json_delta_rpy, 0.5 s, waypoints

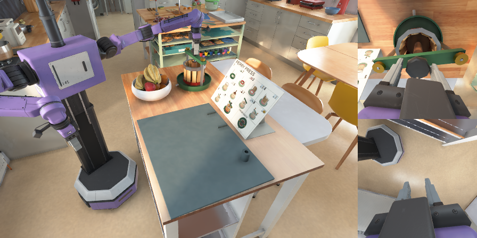R 441 -214 1033, 0 8 -100, 100 0 0, 38. L 371 724 1158, 0 0 -100, -75 66 0, 69. Base. Camera 1188 -368 1674, -51 58 -64, 75 66 -1

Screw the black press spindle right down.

{"right": {"position": {"x": -0.2, "y": 0.0, "z": 0.1}}, "left": {"position": {"x": 1.9, "y": -14.5, "z": 27.4}, "rotation": {"roll": 0.0, "pitch": 0.0, "yaw": 0.2}}}
